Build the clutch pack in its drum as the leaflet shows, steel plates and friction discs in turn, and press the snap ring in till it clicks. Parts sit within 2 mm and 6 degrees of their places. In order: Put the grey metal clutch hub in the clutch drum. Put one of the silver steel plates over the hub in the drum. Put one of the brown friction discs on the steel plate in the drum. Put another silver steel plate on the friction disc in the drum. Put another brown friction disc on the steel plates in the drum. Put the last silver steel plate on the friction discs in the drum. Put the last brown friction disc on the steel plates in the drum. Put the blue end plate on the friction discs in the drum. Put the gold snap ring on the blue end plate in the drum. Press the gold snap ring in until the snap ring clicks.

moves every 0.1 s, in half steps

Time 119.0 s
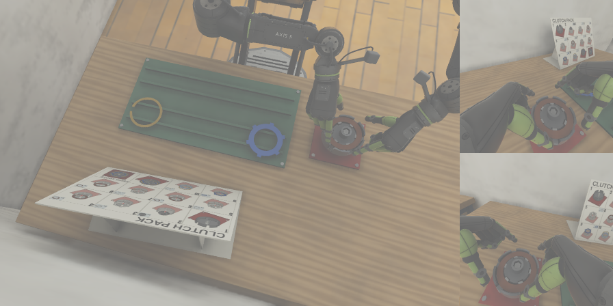C572 R569699330540590481459499409066t515491624i515601625m506544574r490540566l478539560e487657390 L590701323445580524541501591068t515510624i515397625m506457575r490460566l478461559e656660402

R505508474503484507500 L530486505499482498500
R504510473503482507500 L532486505499482498500
R504512473503482507500 L531486503499482496500
R503514475502484506500 L529488502499482496500
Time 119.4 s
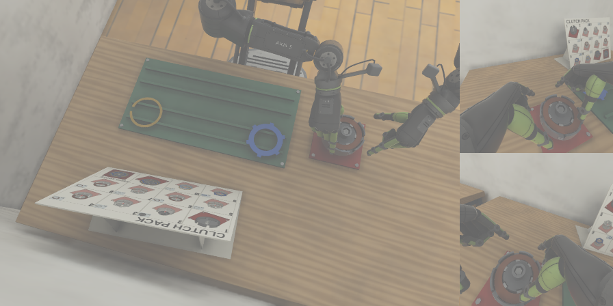C572 R570702324537592488471499404066t515491624i515601625m506544574r490540566l478539560e490658391 L597699323444582515528501596068t515510624i515397625m506457575r490460566l478461559e659658409

R500518485501490504500 L516492502
R499520496
R499516503498498501500e505506502 L499496503
R499508503e504502500
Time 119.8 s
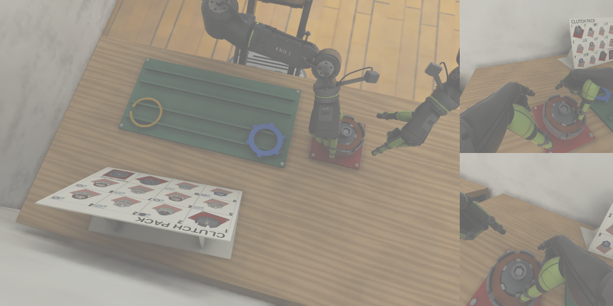C572 R570706323536593490475499403066t515491624i515601625m506544574r490540566l478539560e492660391 L599698323444582514526501597068t515510624i515397625m506457575r490460566l478461559e660657410

R496504501e504502500
R494502502e503504501
R494496500e504494499 L499494503500498500500
Re502500499 Le500504500
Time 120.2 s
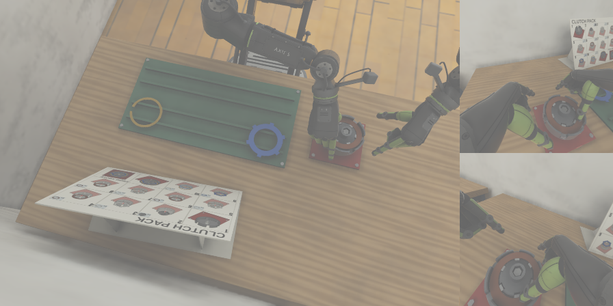C572 R569707322536593490475499403067t516490624i515601625m506544574r490540566l478539560e491660391 L599699323444582514525501597068t515510624i515397625m506457575r490460566l478461559e660657410

hold
hold
R501500504
R504494505
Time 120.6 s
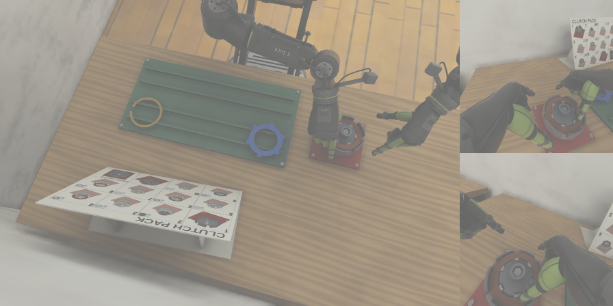C572 R570707323536593490475499403067t515490624i515601625m506544574r490540566l478539560e491660391 L599698323444582514525501597068t515510624i515397625m506457575r490460566l478461559e660657411

R501480508499500498500 L495498504
R496468510498500494500 L491498506
R491470516497500488500 L483500507
R488480524495500483500 L476500510
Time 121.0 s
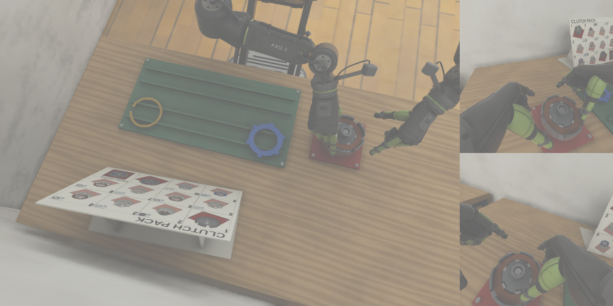C572 R570702324540591489475499403067t515490624i515601625m506544574r490540566l478539560e488659390 L597699324444582514525501597068t515510624i515397625m506457575r490460566l478461559e660657410

R490486528496500478500 L472502511
R490488528496500478500 L473502508
R493490524495500483500 L477502507
R495492519497498486500 L481500507
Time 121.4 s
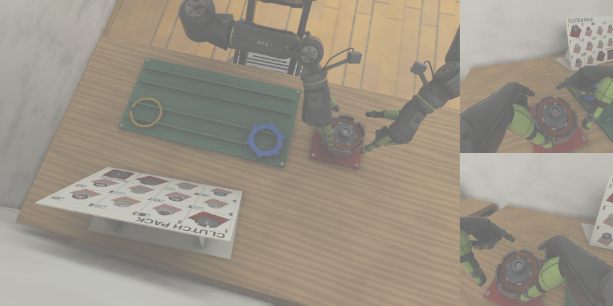C572 R568700330553583485474499403067t515490624i515601625m506544574r490540566l478539560e478662390 L591700325444582514525501597068t515510624i515397625m506457575r490460566l478461559e660657410

R496494512499498492500
L495498504
hold
hold
R507500506501500508500e523488497 L508494499
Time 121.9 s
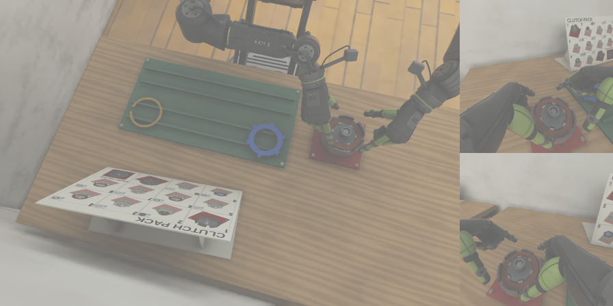C572 R568699330555582485475499403067t515490624i515601625m506544574r490540566l478539560e476663391 L591700326444582514525501597068t515510624i515397625m506457575r490460566l478461559e660657409

R515502511504500516500e537476496 L518492497
R522504513506500519500 L525492497
R522508513506502519500 L525494499
R522506513504502520500 L525492497
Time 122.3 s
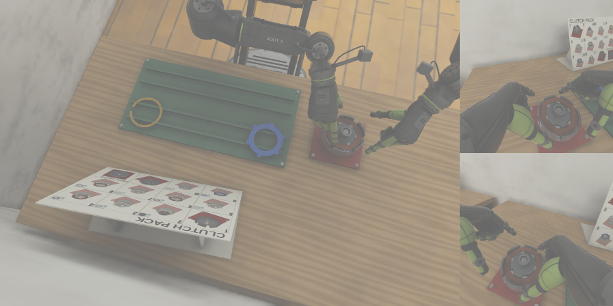C572 R572701332545589488475500403067t515490624i515601625m506544574r490540566l478539560e484659390 L595699325444582514525501597068t515510624i515397625m506457575r490460566l478461559e660657410

R518510512503500518500 L520492496
R512514508503500512500 L512494497
R504518505
R500516504
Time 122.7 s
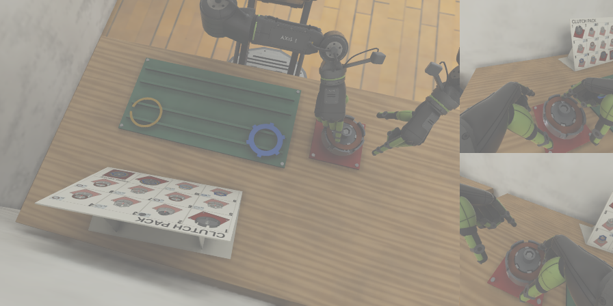C572 R575705334536593490475499403067t515490624i515601625m506544574r490540566l478539560e491659391 L599698324444582514525501597068t515510624i515397625m506457575r490460566l478461559e660657411

R496510501
R498504501
R499502498
R501500497
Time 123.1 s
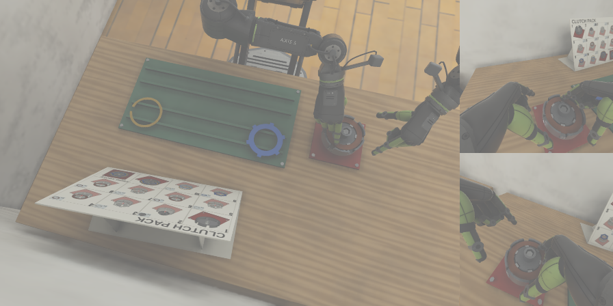C572 R575707333536593490474499403067t515490624i515601625m506544574r490540566l478539560e491660391 L598698324444582514525501597068t515510624i515397625m506457575r490460566l478461559e660657411

hold
hold
R497500503
R495500504i501503499
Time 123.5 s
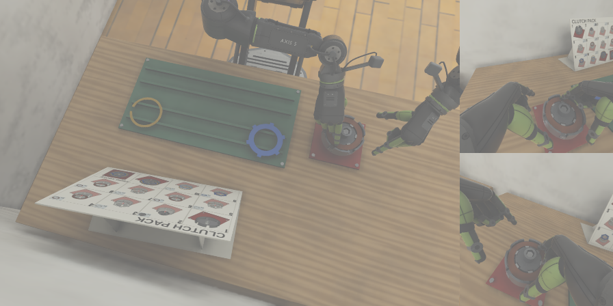C572 R575707333536593490475499403067t515490624i515601625m506544574r490540566l478539560e491660391 L599698324444582514525501597068t515510624i515397625m506457575r490460566l478461559e660657411

R494498507
R495482504i500503499
R494468500499500498500 L495498504
R486468497498500490500i499502499 L485500506
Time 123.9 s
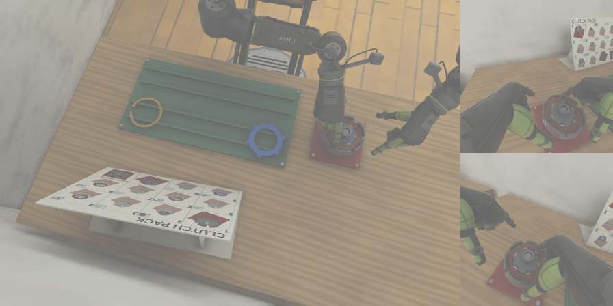C572 R574703333537592489475499403067t515491624i515603625m506544574r490540566l478539560e490659391 L598698324444582514525501597068t515510624i515397625m506457575r490460566l478461559e660657411

R478478494495500483500e462500498 L476502510
R474486493494500479500i500501500e454510499 L470502512
R474490493494498479500e455516501 L471500509
R479492495496498480500e464520501 L476502510
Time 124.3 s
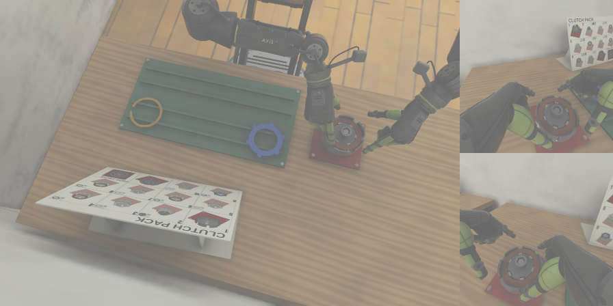C572 R569700331551585486475499403067t515491624i515603625m506544574r490540566l478539560e480660390 L592699325444582514525501597068t515510624i515397625m506457575r490460566l478461559e660657410

R485488495496500484500e473512502 L481498507
Re486506501 L489502504
R496496501499500496500
hold
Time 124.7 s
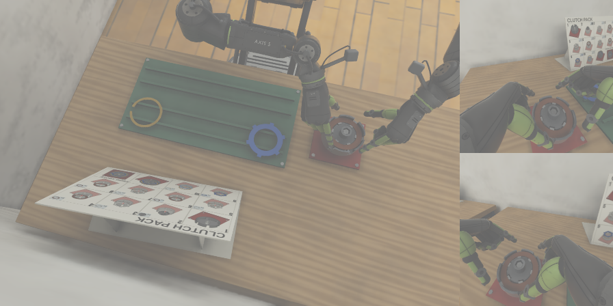C572 R568699330555582485475499403067t515491624i515603625m506544574r490540566l478539560e476662390 L591700326444582514525501597068t515510624i515397625m506457575r490460566l478461559e660657409

L497496503
hold
R499498503501500502500 L499496503
R507500506501500508500 L509496501
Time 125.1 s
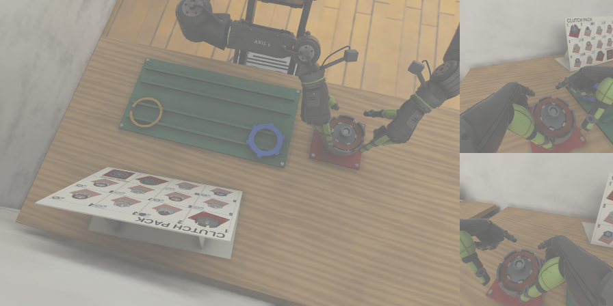C572 R568700330555582485474499403067t515491624i515603625m506544574r490540566l478539560e476662390 L591700326444582514525501597068t515510624i515397625m506457575r490460566l478461559e660657409

R515502511503500514500 L518494497
R521504515506500519500 L525492497
R523506515504500520500 L525492497
R523506515504500520500 L522492496
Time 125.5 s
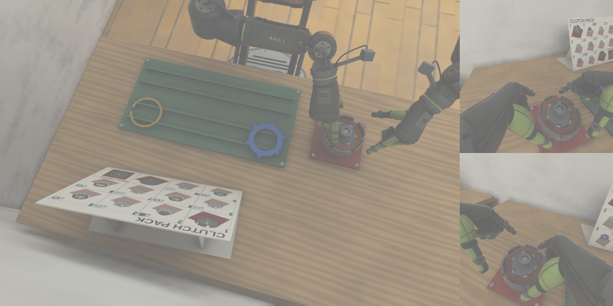C572 R573701333543589488475499403067t515491624i515603625m506544574r490540566l478539560e484659390 L596699325444582514525501597068t515510624i515397625m506457575r490460566l478461559e660657410

R520510513506500519500 L520492496
R511516511503502512500 L512494497
R502520506 L504496500
R499516503500500500500
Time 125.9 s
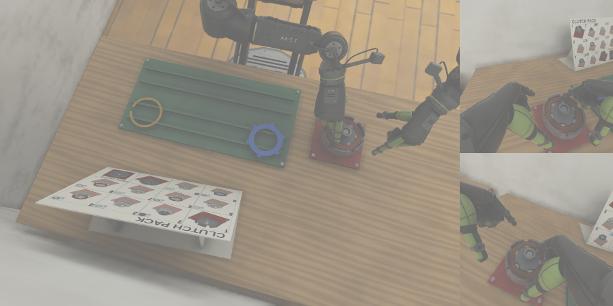C572 R575705334536593489474499403067t515491624i515603625m506544574r490540566l478539560e491659391 L599698324444582514525501597068t515510624i515397625m506457575r490460566l478461559e660657411

R499510503
R501504502
R500502500
R499500498
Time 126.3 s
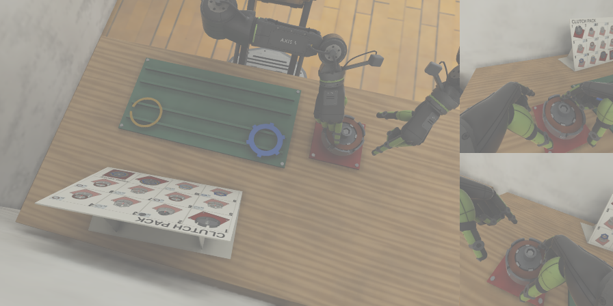C572 R575707334536593490475499403067t515491624i515603625m506544574r490540566l478539560e491660391 L599698324444582514525501597068t515510624i515397625m506457575r490460566l478461559e660657411

R499500498
Ri500499500
hold
R495500504
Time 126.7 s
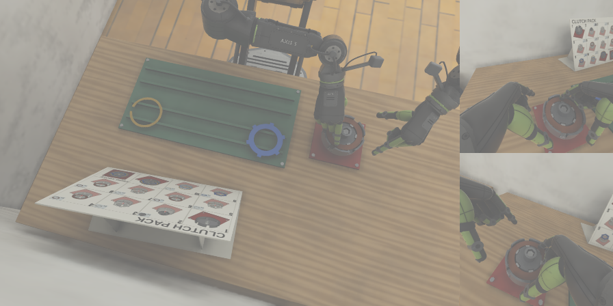C572 R575707333536593490475499403067t515491624i515603624m506544574r490540566l478539560e491660391 L599698324444582514525501597068t515510624i515397625m506457575r490460566l478461559e660657411

R494498507e502494499
R493482505e497482499 L497498503
R494466500499500496500i499499500e493480498 L495498504
R486468497498500490500e478498498 L486500508
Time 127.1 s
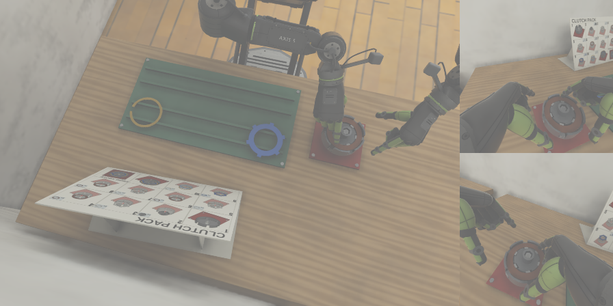C572 R574704334537592489475499403067t515491624i515602624m506544574r490540566l478539560e490658390 L598699324444582514525500597068t515510624i515397625m506457575r490460566l478461559e660658411

R478474494495500483500e462506498 L478496509
R473488491496500478500 L470504510
R475488491496500478500 L470504510
R478490494495500483500 L475502508
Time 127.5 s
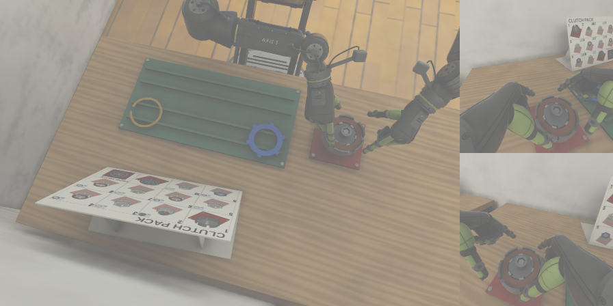C572 R569700331551585486474500403067t515491624i515602624m506544574r490540566l478539560e480660390 L592700325444582514525501597068t515510624i515397625m506457575r490460566l478461559e660657410

R483490496494498485500 L481500507
hold
L495498504
hold
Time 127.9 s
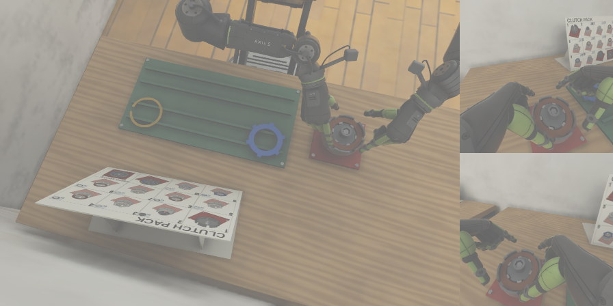C572 R568699330555582485475499403067t515491624i515602624m506544574r490540566l478539560e476662390 L591700326444582514525501597068t515510624i515397625m506457575r490460566l478461559e660657410

hold
R504502516503500507500 L506494500
R510506530503500514500 L516492498
R514506540505500517500 L525492497
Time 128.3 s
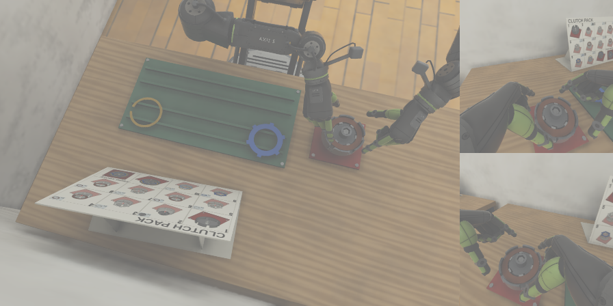C572 R569701334550586486475499403067t515491624i515602624m506544574r490540566l478539560e478661390 L593699325444582514525501597068t515510624i515397625m506457575r490460566l478461559e660657410

R514506542506502519500 L525494497
R514508542506502521500e542480498 L524494495
R513512538504500520500e539482500 L522492496
R508516525503500512500e526494500 L514494499
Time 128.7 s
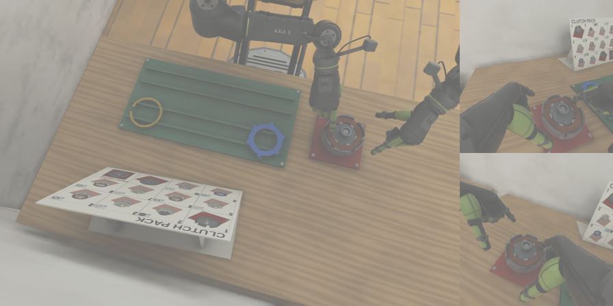C572 R572703342537592489475499403067t515491624i515602624m506544574r490540566l478539560e485657390 L598698324444582514525501597068t515510624i515397625m506457575r490460566l478461559e660657411

R503520512
R498518505501500502500
R499510503
R498504501
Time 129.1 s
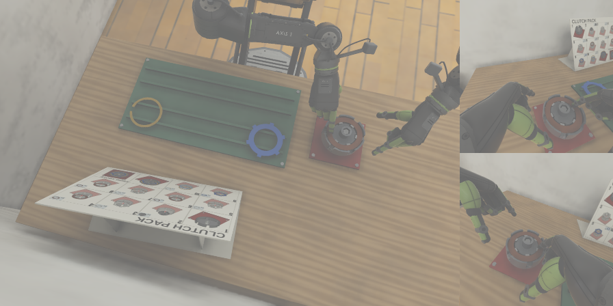C572 R572707343536593490475499403067t515491624i515602624m506544574r490540566l478539560e486659390 L599698324444582514525501597068t515510624i515397625m506457575r490460566l478461559e660657411

R497502499
R497500497
R497500497
R497498497i501501500
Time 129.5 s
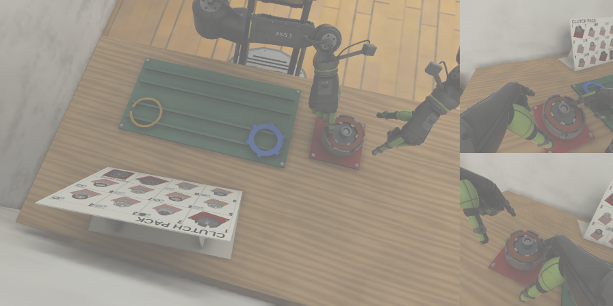C572 R572707342536593489475499403067t515491624i515602624m506544574r490540566l478539560e486659390 L599698324444582514525501597068t515510624i515397625m506457575r490460566l478461559e660657411

R496498500
R497498503
R499498509
R499498509i499499500
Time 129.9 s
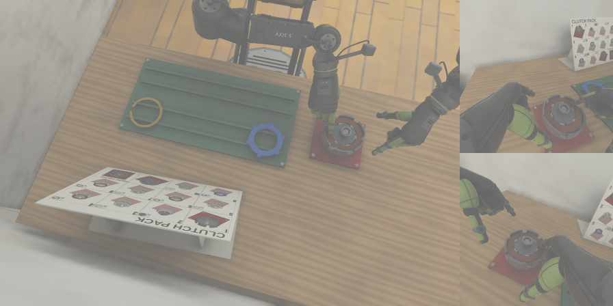C572 R572707342536593490475499403067t515491624i516603624m506544574r490540566l478539560e486659390 L599698324444582514525501597068t515510624i515397625m506457575r490460566l478461559e660657411

R499496509
R499482503499500498500
R496466495499500496500 L493498503
R490468480497500488500 L483500507
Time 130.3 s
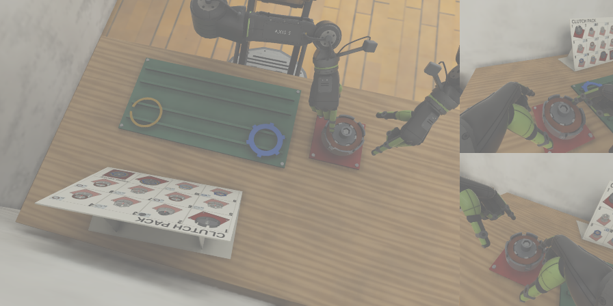C572 R572703341538592489475499403067t515491624i515602624m506544574r490540566l478539560e485658390 L598698324444582514525501597068t515510624i515397625m506457575r490460566l478461559e660657411

R483478468495500483500 L476502510
R481486462494500479500e472512500 L471502509
R483488464494500479500e475512501 L471502509
R486488469495500483500e479512502 L476502510
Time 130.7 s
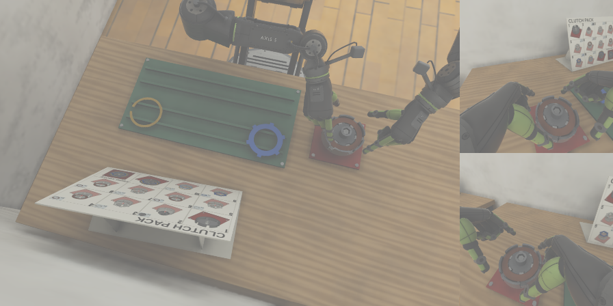C572 R569700333551585486474499403067t515491624i515602624m506544574r490540566l478539560e478660390 L592699325444582514525501597068t515510624i515397625m506457575r490460566l478461559e660657410

R489490477497500486500e486512501 L481502507
R493492488498500490500e492510501 L490498506
Re500504500 L495496504
R499498503
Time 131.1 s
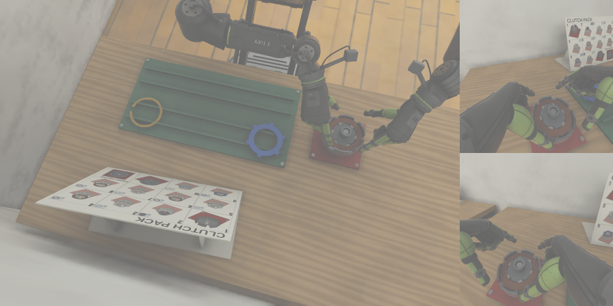C572 R568699330555582485474500403067t515491624i515602624m506544574r490540566l478539560e476662390 L591700326444582514525501597068t515510624i515397625m506457575r490460566l478461559e660657410

hold
R499498503
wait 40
R506500493501500508500 L508494499
R514504486502500516500 L518492497
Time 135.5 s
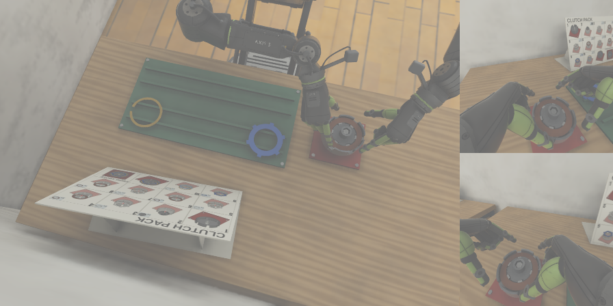C572 R568700330555582485474500403067t515491624i515602624m506544574r490540566l478539560e477661390 L591700326444582514525501597068t515510624i515397625m506457575r490460566l478461559e660657410

R520506481504500520500 L525492497
R520506479506500521500 L526494496
R518508480506500519500 L524492495
R516512481503500518500 L520492496
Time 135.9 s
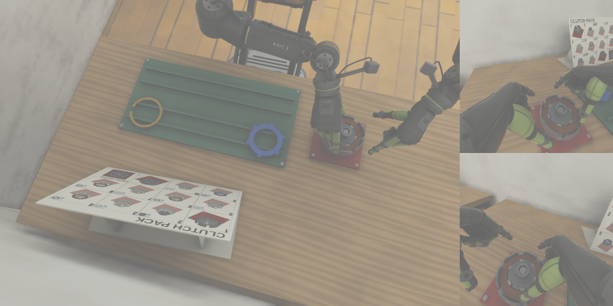C572 R573702325541591489475500403067t515491624i515602624m506544574r490540566l478539560e490658391 L597699324444582514525501597068t515510624i515397625m506457575r490460566l478461559e660657411

R508516488 L511494500
R502518499500500504500 L503496501
R497516503
R497508503
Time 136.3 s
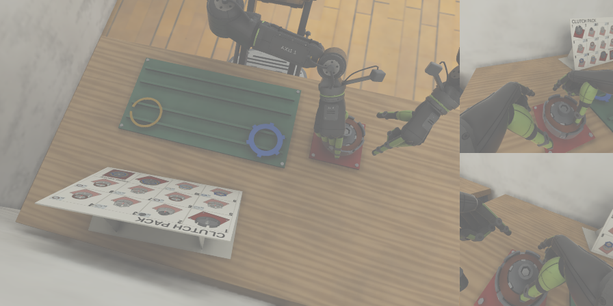C572 R574706323536593490475499403067t515491624i515602624m506544574r490540566l478539560e495660391 L599698324444582514525501597068t515510624i515397625m506457575r490460566l478461559e660657411

R494502502
R494498502
R493496503
R493496505
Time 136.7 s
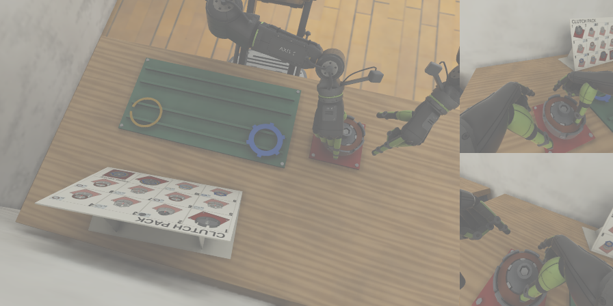C572 R573707323536593490475499403067t515491624i515602624m506544574r490540566l478539560e494660391 L599698324444582514525501597068t515510624i515397625m506457575r490460566l478461559e660657411

hold
R501496504
R503496503
R506494504
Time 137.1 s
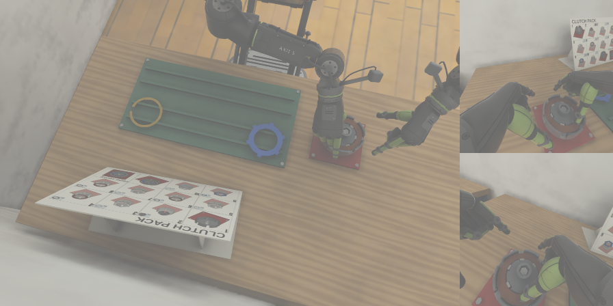C572 R573707323536593490475499403067t515491624i515602624m506544574r490540566l478539560e494660391 L599698324444582514525501597068t515510624i515397625m506457575r490460566l478461559e660657411

R500482506499500498500 L495498504
R493470509498500494500e486486497 L491498504
R483472516497500488500e465490494 L483500507
R479482523497500482500e448498495 L475500508
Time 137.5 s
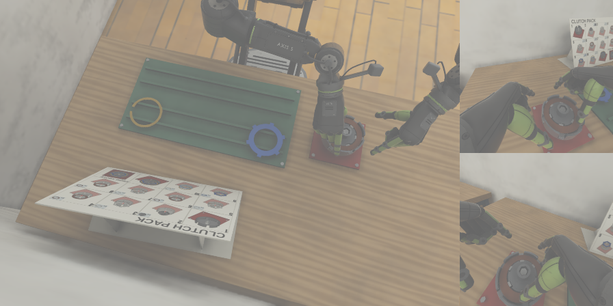C572 R572702325540591489475499403067t515491624i515602624m506544574r490540566l478539560e490658391 L597699324444582514525501597068t515510624i515397625m506457575r490460566l478461559e660657410

R478486526496500478500e443510497 L471502509e499504496
R480488525494500481500 L474502510
R485486521495500483500 L478498509
R487496516497500486500 L481502507
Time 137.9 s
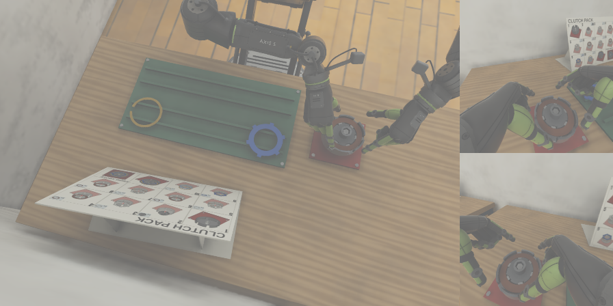C572 R569700329552584485474499403067t515491624i515602624m506544574r490540566l478539560e478660390 L592700326444582514525501597068t515510624i515397625m506457575r490460566l478461559e660657410

R493496509 L489498504
R496496506 L495498504
hold
hold
hold
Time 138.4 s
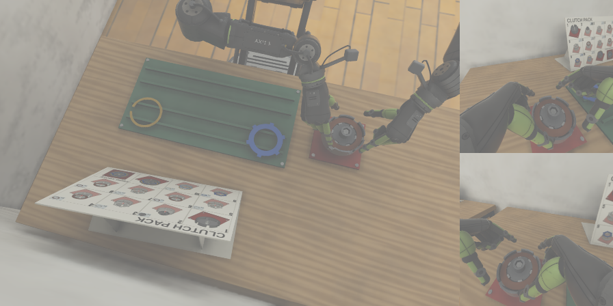C572 R568699330555582485474499403067t515491624i515602624m506544574r490540566l478539560e476661390 L591700326444582514525501597068t515510624i515397625m506457575r490460566l478461559e660657410

hold
hold
R499496503
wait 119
R506500493502500506500 L508494499
R514504486503500514500 L516494498
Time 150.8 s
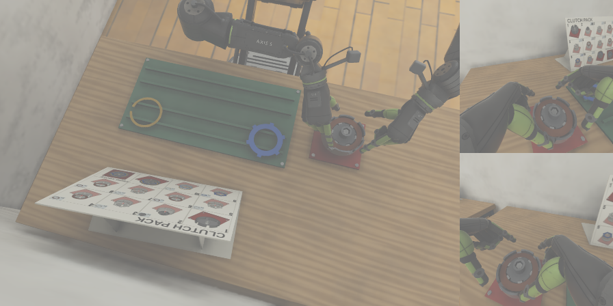C572 R569700329552584486474499403067t515491624i515602624m506544574r490540566l478539560e477661390 L592699325444582514525501597068t515510624i515397625m506457575r490460566l478461559e660657410

R519506484505500517500 L522494496
R521506483506500519500 L525494497
R520506481504500520500 L525492497
R519508484503500518500 L520492496
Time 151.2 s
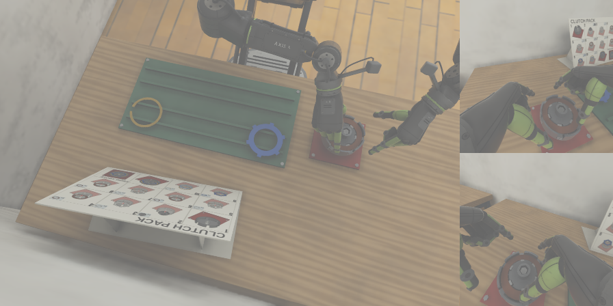C572 R573702325540591489475499403067t515491624i515602624m506544574r490540566l478539560e490658390 L597699324444582514525501597068t515510624i515397625m506457575r490460566l478461559e660657411

R511516489503502512500 L512494497
R505520496500500506500 L506496500
R500518500
R497510503
